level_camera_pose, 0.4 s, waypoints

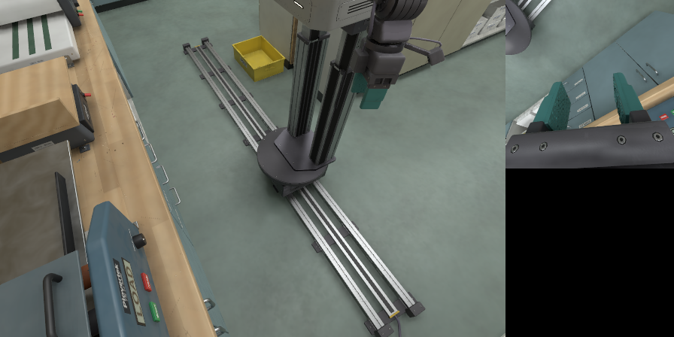R 232 398 460, -5 98 -17, 3 -16 -99, 56. Camera 1537, -3 83 56, 100 3 0
R558600365495598483503484401056

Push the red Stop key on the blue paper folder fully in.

R554598358494596474476474407000
